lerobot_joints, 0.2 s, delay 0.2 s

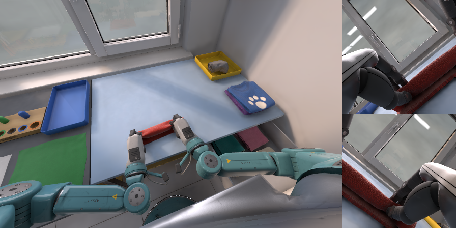R joints 22 43 -67 129 -61 -67 89, 461 -128 744, 72 9 -68, 68 4 73, 6, tips 15 30 125, 21 50 125, 3 52 126. L joints 61 20 -110 120 -46 -104 99, 451 22 743, 72 -8 -69, -69 3 -73, 6, tips 15 -31 125, 22 -52 126, 4 -52 127. Torso joints 164. Base. Head -20 54. Camera 202 -25 1205, 55 -20 -81, -34 -94 0
{"right_j1.pos": 22.0, "right_j2.pos": 43.0, "right_j3.pos": -66.5, "right_j4.pos": 129.1, "right_j5.pos": -61.0, "right_j6.pos": -66.6, "right_j7.pos": 88.7, "right_grip.pos": 6, "right_thumb_x.pos": 15.3, "right_thumb_y.pos": 30.4, "right_thumb_z.pos": 124.5, "right_index_x.pos": 20.7, "right_index_y.pos": 50.0, "right_index_z.pos": 125.5, "right_middle_x.pos": 3.4, "right_middle_y.pos": 52.0, "right_middle_z.pos": 126.4, "left_j1.pos": 60.8, "left_j2.pos": 20.5, "left_j3.pos": -109.9, "left_j4.pos": 119.6, "left_j5.pos": -46.1, "left_j6.pos": -104.1, "left_j7.pos": 98.7, "left_grip.pos": 6, "left_thumb_x.pos": 15.4, "left_thumb_y.pos": -31.2, "left_thumb_z.pos": 124.7, "left_index_x.pos": 22.2, "left_index_y.pos": -52.4, "left_index_z.pos": 126.0, "left_middle_x.pos": 3.6, "left_middle_y.pos": -51.9, "left_middle_z.pos": 126.7, "t1.pos": 164.5, "forward.pos": 0.0, "left.pos": 0.0, "turn_left.pos": 0.0, "pan.pos": -20.1, "tilt.pos": 54.5}

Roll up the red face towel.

{"right_j1.pos": 26.4, "right_j2.pos": 42.6, "right_j3.pos": -62.6, "right_j4.pos": 136.7, "right_j5.pos": -35.1, "right_j6.pos": -73.3, "right_j7.pos": 74.1, "right_grip.pos": 36, "right_thumb_x.pos": 15.3, "right_thumb_y.pos": 22.0, "right_thumb_z.pos": 124.2, "right_index_x.pos": 21.0, "right_index_y.pos": 72.9, "right_index_z.pos": 124.6, "right_middle_x.pos": 4.1, "right_middle_y.pos": 70.8, "right_middle_z.pos": 125.5, "left_j1.pos": 60.4, "left_j2.pos": 22.2, "left_j3.pos": -99.6, "left_j4.pos": 126.5, "left_j5.pos": -28.5, "left_j6.pos": -102.1, "left_j7.pos": 92.3, "left_grip.pos": 36, "left_thumb_x.pos": 15.4, "left_thumb_y.pos": -22.1, "left_thumb_z.pos": 124.3, "left_index_x.pos": 21.3, "left_index_y.pos": -72.0, "left_index_z.pos": 124.9, "left_middle_x.pos": 4.1, "left_middle_y.pos": -70.8, "left_middle_z.pos": 124.9, "t1.pos": 164.8, "forward.pos": 0.0, "left.pos": 0.0, "turn_left.pos": 0.0, "pan.pos": -20.1, "tilt.pos": 54.5}
